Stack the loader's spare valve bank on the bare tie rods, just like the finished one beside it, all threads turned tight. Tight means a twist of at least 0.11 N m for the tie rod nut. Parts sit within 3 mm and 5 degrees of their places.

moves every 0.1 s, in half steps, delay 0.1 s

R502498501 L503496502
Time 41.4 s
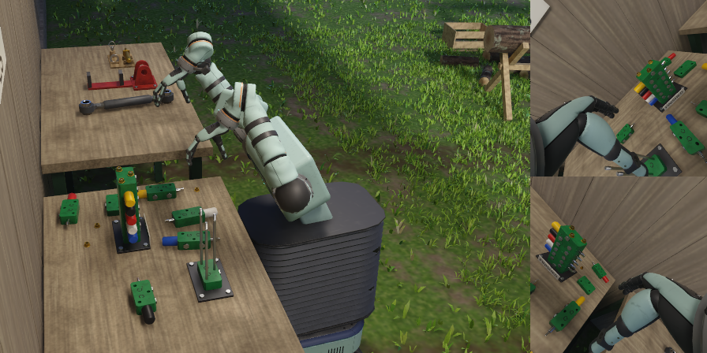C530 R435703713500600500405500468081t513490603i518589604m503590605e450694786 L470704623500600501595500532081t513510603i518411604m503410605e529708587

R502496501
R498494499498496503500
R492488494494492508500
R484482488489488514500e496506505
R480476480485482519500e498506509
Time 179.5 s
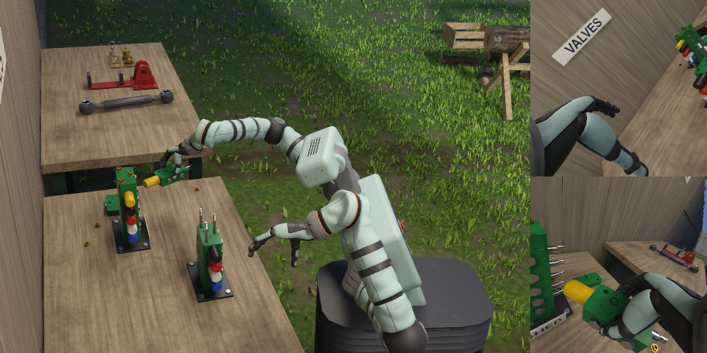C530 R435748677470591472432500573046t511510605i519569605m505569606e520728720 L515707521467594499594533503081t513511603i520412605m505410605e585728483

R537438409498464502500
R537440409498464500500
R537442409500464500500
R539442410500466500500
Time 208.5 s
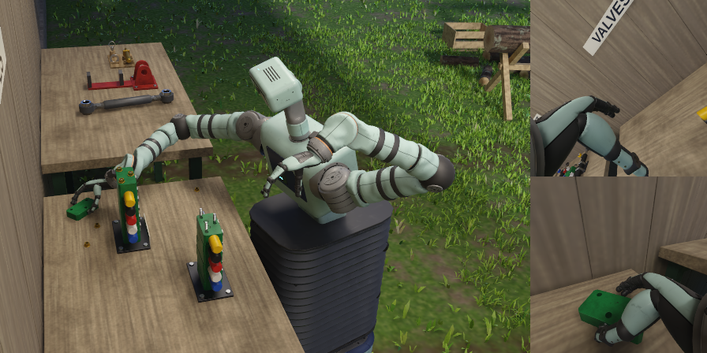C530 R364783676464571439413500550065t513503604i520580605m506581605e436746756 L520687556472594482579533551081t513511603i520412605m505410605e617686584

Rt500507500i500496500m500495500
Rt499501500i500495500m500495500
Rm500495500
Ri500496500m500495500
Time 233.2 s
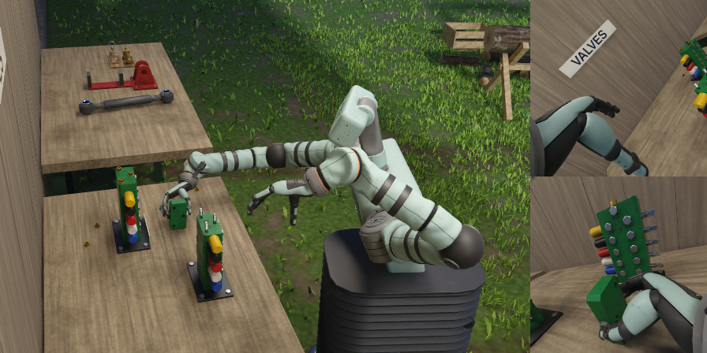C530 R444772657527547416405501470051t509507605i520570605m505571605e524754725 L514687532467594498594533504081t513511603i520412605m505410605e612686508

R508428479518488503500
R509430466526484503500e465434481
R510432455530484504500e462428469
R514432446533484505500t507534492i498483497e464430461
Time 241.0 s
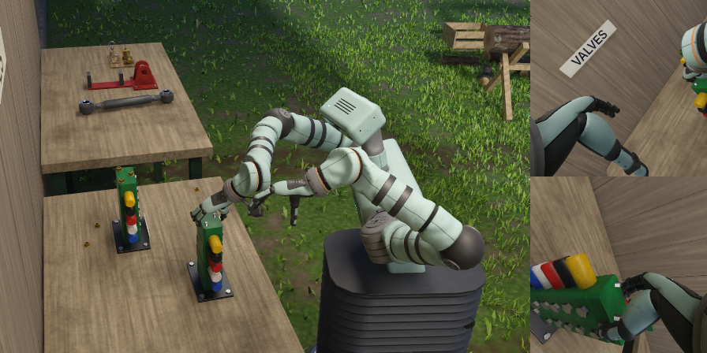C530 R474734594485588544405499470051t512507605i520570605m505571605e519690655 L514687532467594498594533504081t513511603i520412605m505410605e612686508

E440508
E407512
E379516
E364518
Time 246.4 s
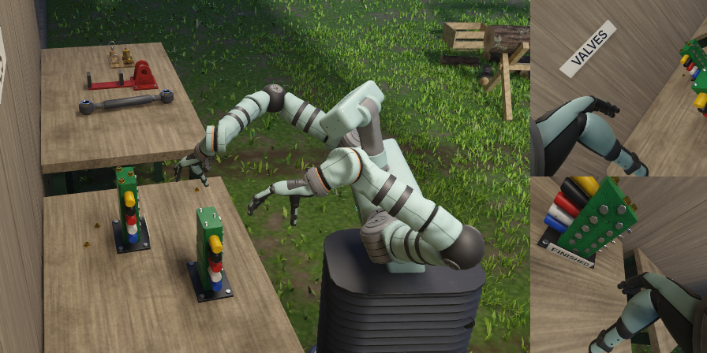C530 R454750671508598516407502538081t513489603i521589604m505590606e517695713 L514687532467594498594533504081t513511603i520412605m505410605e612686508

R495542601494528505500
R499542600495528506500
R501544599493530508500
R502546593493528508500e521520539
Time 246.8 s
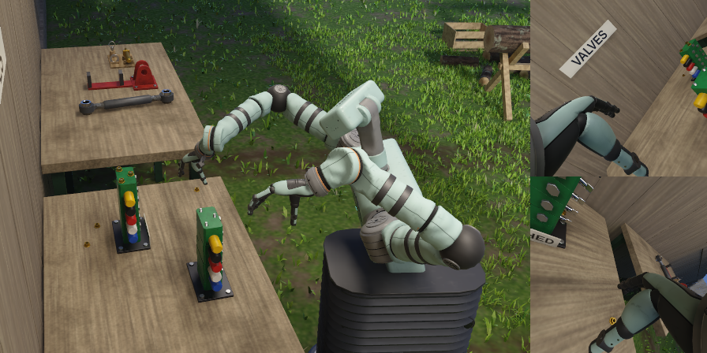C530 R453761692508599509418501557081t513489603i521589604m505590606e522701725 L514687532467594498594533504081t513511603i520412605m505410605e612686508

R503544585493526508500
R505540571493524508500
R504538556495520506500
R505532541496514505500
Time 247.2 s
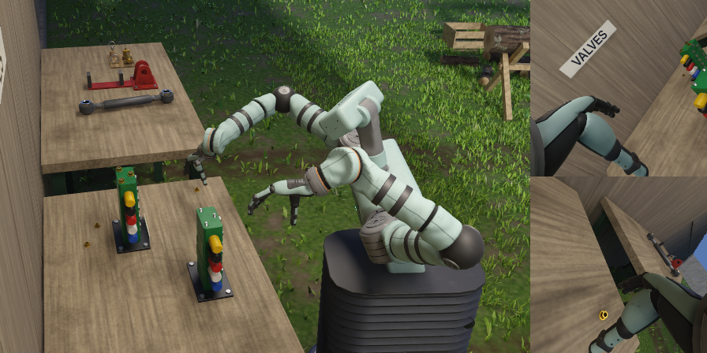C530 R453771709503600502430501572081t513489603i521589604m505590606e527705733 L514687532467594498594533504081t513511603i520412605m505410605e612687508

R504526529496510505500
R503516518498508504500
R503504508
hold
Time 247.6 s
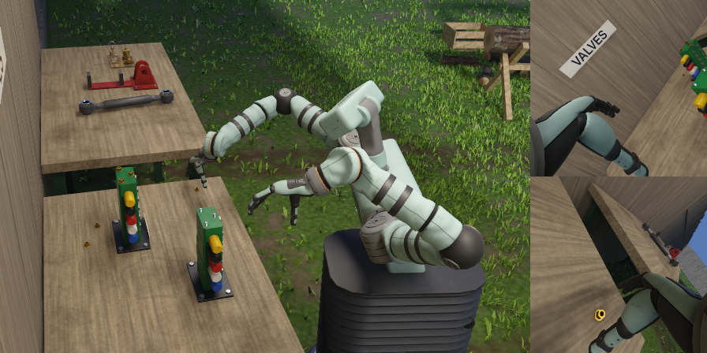C530 R453776715500600500436500577081t513489603i521589604m505590606e528708736 L514687532467594498594533504081t513511603i520412605m505410605e612686508

hold
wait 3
R500498497
hold
hold
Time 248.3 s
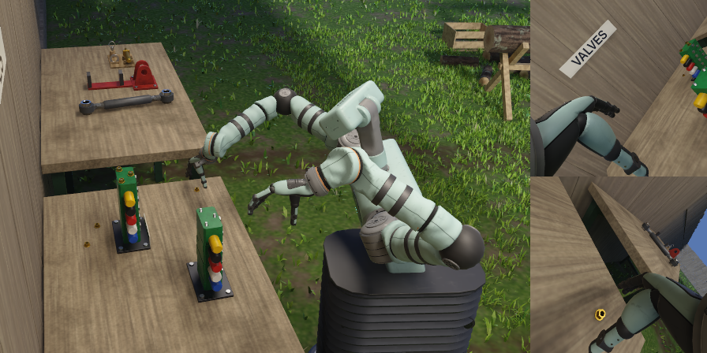C530 R453776715500600500436500577081t513489603i521589604m505590606e528708736 L514687532467594498594533504081t513511603i520412605m505410605e612686508

R500496500
hold
hold
Ri499501500m500494500
Ri496501499m499474496
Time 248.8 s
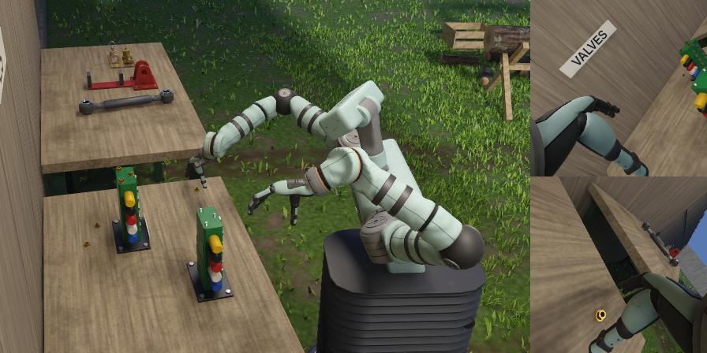C530 R453776715500600500436500577081t513489603i520589604m505589606e528708736 L514687532467594498594533504081t513511603i520412605m505410605e612686508

Ri494500499m499454479
Ri494501499m500456465
Ri496502499m500473463
Rm500492478
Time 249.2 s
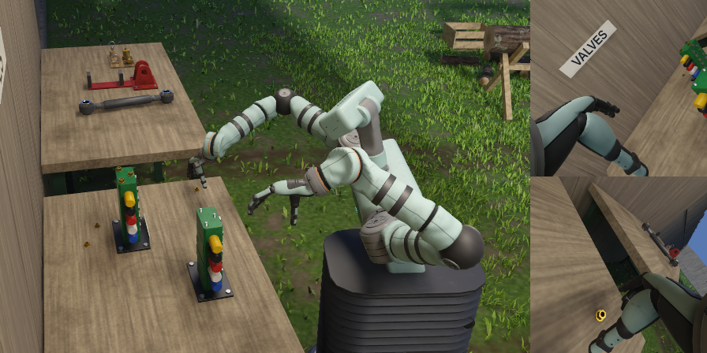C530 R453776715500600500436500577062t513489603i514586605m504541580e528708736 L514687532467594498594533504081t513511603i520412605m505410605e612686508

Rm501498492
Rm500499496
Rt500508502i500497501
R503500500t500513501i500491501
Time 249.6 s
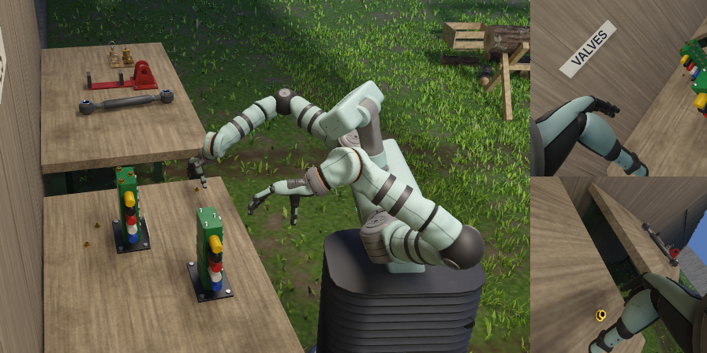C530 R453776715500600500436500577061t513489603i513589604m505537564e528708736 L514687532467594498594533504081t513511603i520412605m505410605e612686508

R504502499t500516501i500488501
R504504499t500512500i500488500
R503504500t500511500i500488500
R503502500t500512500i500488500
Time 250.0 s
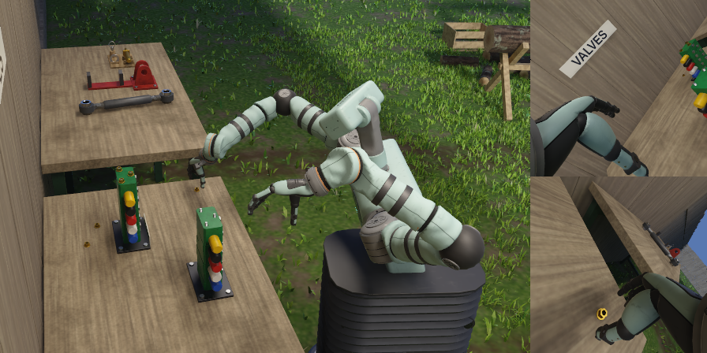C530 R453778715500600500436500577038t513505605i513575605m505536563e528708736 L514687532467594498594533504081t513511603i520412605m505410605e612686508

R503502500t500512500i500488500
R503502500t500510500i500489500
R500502500t500505499i500493499m500500499
R500504500t500498500i500499500
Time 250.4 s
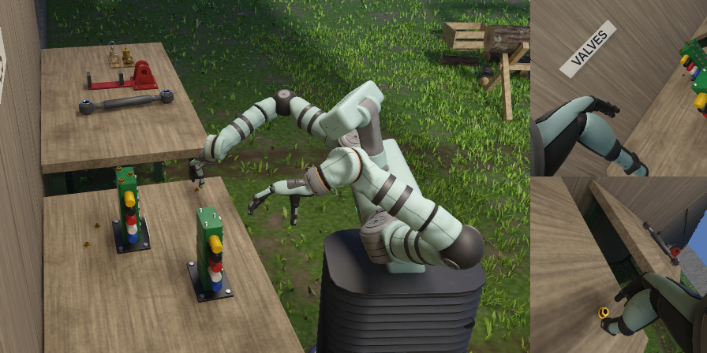C530 R453779715500600500436500577018t513518605i513561605m505536563e528709736 L514687532467594498594533504081t513511603i520412605m505410605e612686508

R503504500t499502500i499498500
R503504500t500509498i501491498
R503504500t500501500i500499500
R503502500t500506499i500494499
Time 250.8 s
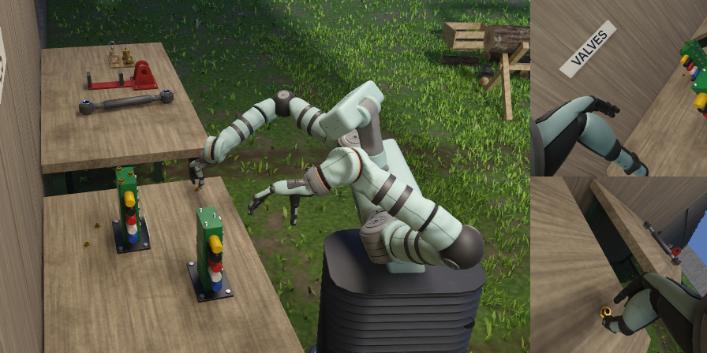C530 R453780715500600500436500577011t513522604i513555604m505536562e527710736 L514687532467594498594533504081t513511603i520412605m505410605e612686508

R503502500t501513497i501488497m500500498
R502504499t500502500i500499500m500501500
R500504500t499495501i499506501
R501502502t499491502m500500502
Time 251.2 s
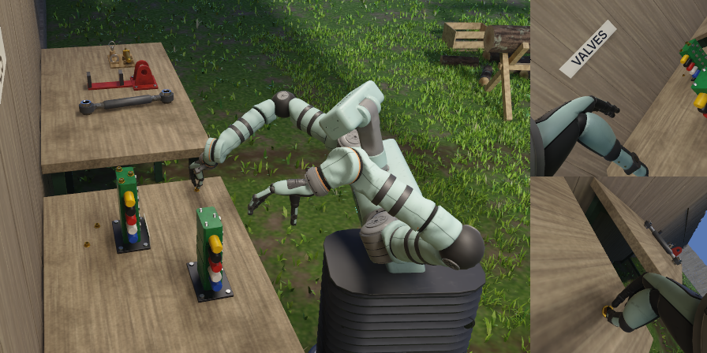C530 R453782714500600500436500577002t513529603i514550604m505537561e527710735 L514687532467594498594533504081t513511603i520412605m505410605e612686508

R503502500
R503504500
R503504500
R503502500
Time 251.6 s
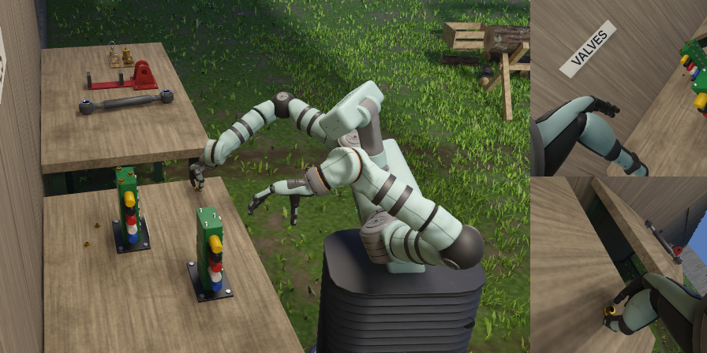C530 R453783715500600500436500577013t512521604i513558605m505536563e527711735 L514687532467594498594533504081t513511603i520412605m505410605e612686508

R502502499498498501500
hold
hold
hold
R501500502502502499500
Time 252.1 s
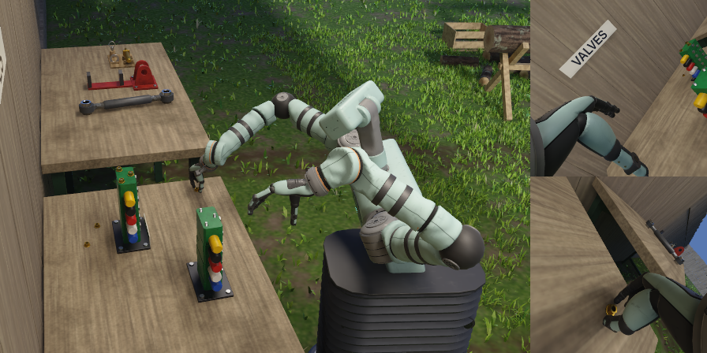C530 R453784714500600500435500576014t512521604i513558605m505536563e527711736 L514687532467594498594533504081t513511603i520412605m505410605e612686508

hold
R501498502
hold
R503498500
hold
Rt500503500i500499500
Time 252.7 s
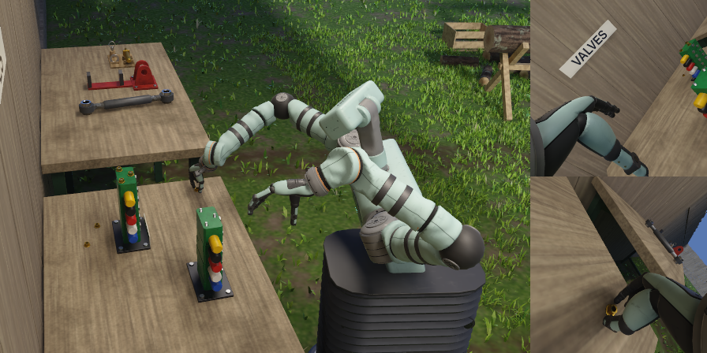C530 R453784715500600500436500577013t512521604i513558605m505536563e526712735 L514687532467594498594533504081t513511603i520412605m505410605e612686508

Rt500505500i500496500
hold
Rt500505500i500496500
Rt500504500i500496500
Rt500504500i500496500
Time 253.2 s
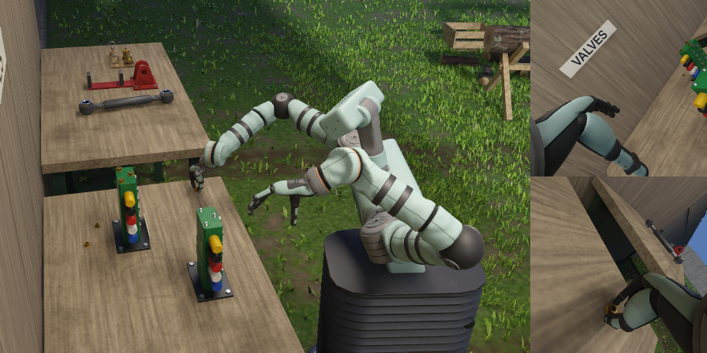C530 R453784715501600500436500577007t512526605i513554605m505536563e526712735 L514687532467594498594533504081t513511603i520412605m505410605e612686508

Rt500505500i500496500
Rt500505500i500496500
Rt500502500i500499500
Rt501506498i501495498m500500499
Rt501510497i501491497m500500497
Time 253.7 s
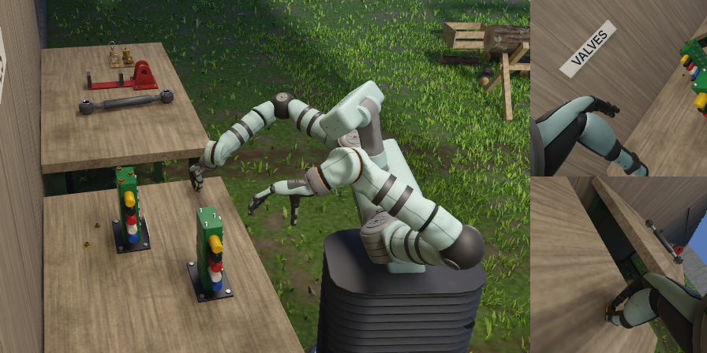C530 R453784715500600500436500577003t512528605i513551606m505536563e526712735 L514687532467594498594533504081t513511603i520412605m505410605e612686508

Rt502511496i502490497
Rt501511496m500500497
Rt501512496i502490497m500500497
hold
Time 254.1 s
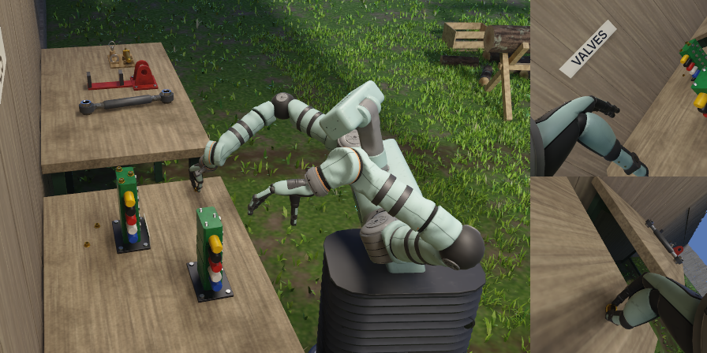C530 R453784715501600500436500577002t513529604i514550605m505536560e526712735 L514687532467594498594533504081t513511603i520412605m505410605e612686508

Rm500500497
hold
hold
R501484502m500500498
R502466499
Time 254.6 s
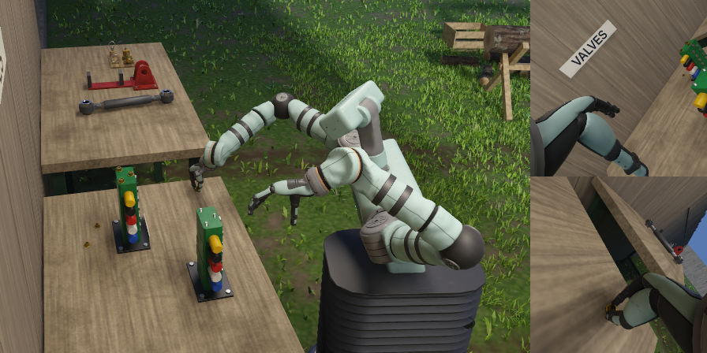C530 R453784715500600500436500577001t513529604i514550605m505537556e526712735 L514687532467594498594533504081t513511603i520412605m505410605e612686508

R502450493500496500500
R504440485500492500500t502511497i501489496m500501498
R507434465500484497500e502470493
R507432445499476496500
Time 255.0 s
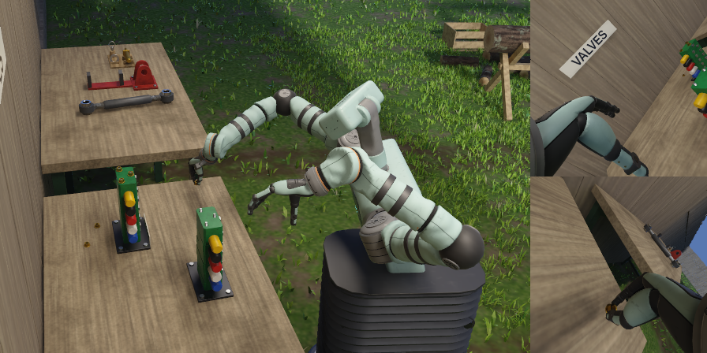C530 R453775713500600500433500575001t512530604i514550605m505537554e528708736 L514687532467594498594533504081t513511603i520412605m505410605e612686508

R510434430499470496500
R512436422498468497500
R514438418498468497500
R517442415498468497500
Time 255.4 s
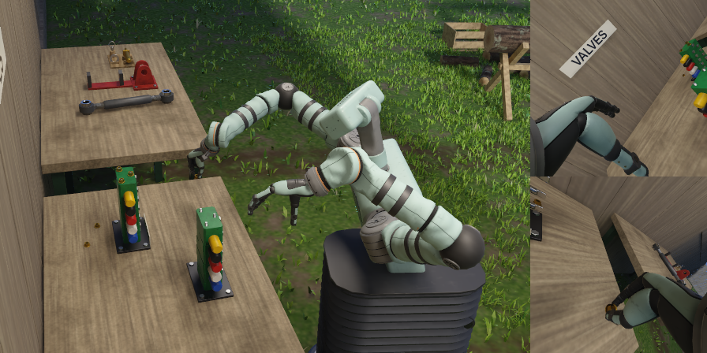C530 R455761699503600500419503559002t513529605i513550605m505538553e528702734 L514687532467594498594533504081t513511603i520412605m505410605e612686508

R518442414498466497500
R520444416498466497500
R521444415497468500500
R524444415498468501500
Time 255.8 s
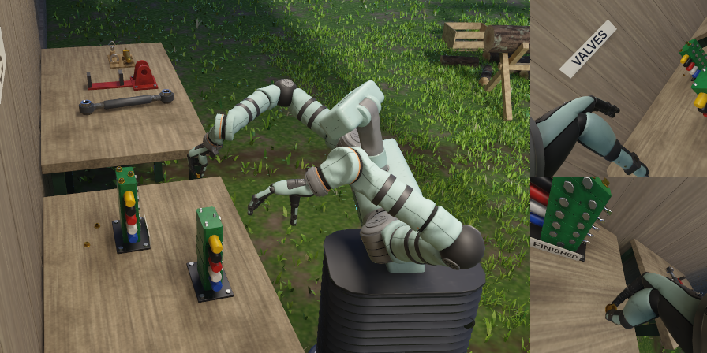C530 R458749680506600500407505537002t513529605i513550605m505538553e526697729 L514687532467594498594533504081t513511603i520412605m505410605e612686508

R525444417498468501500e488476467
R526444418498468501500e489474466
R527446423497470502500
R528450427498472504500
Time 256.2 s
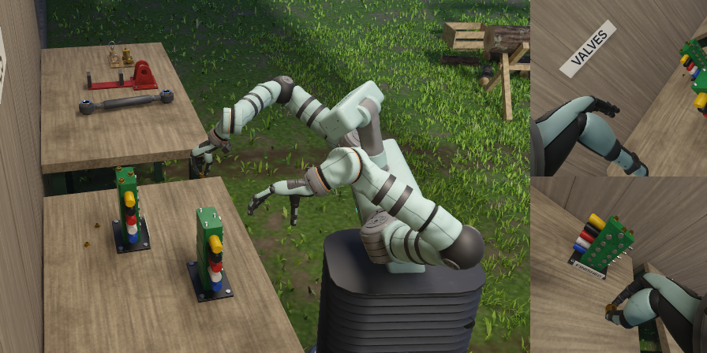C530 R463737661504600501401504513002t513529605i513550605m505538553e524691722 L514687532467594498594533504081t513511603i520412605m505410605e612686508

R527456435500476503500
R523460443500478503500
R518466454498482504500
R517472462497486502500
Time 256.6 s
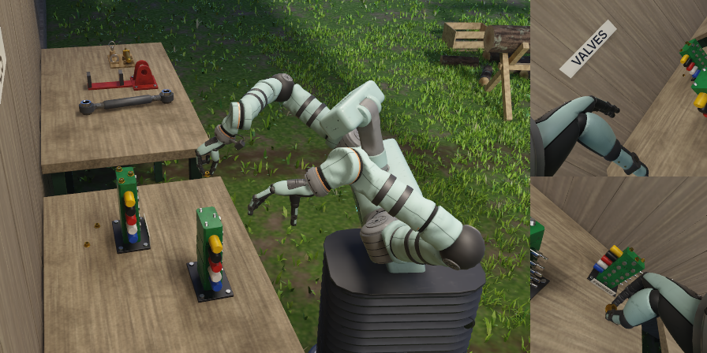C530 R469728646502600501400502494002t513529605i513550605m505538553e522687716 L514687532467594498594533504081t513511603i520412605m505410605e612686508

R516476471498488501500
R512482479498492501500
R506490491498496501500
hold
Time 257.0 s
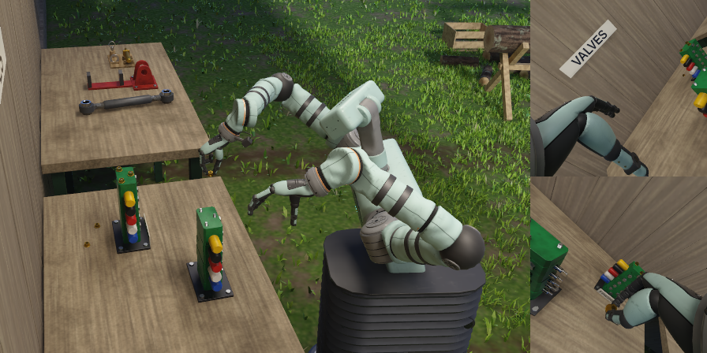C530 R471723639500600500401500485002t513529605i513550605m505538553e522685712 L514687532467594498594533504081t513511603i520412605m505410605e612686508

R502496503
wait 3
R502498503
hold
R502498503
hold
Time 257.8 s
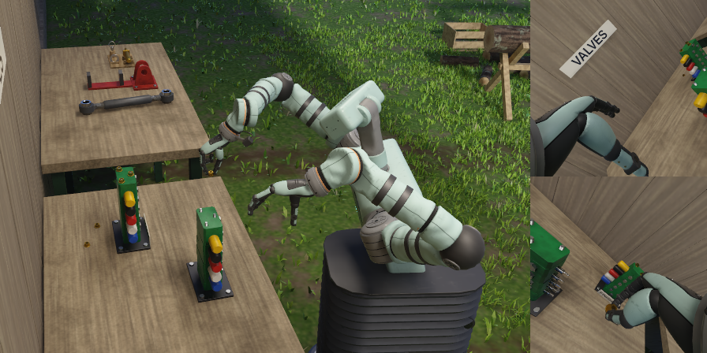C530 R471723639500600500401500484002t513529605i513550605m505538553e522685712 L514687532467594498594533504081t513511603i520412605m505410605e612686508

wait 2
B500497505
B501492513
B502485522
R502498506500500500500 B503479531
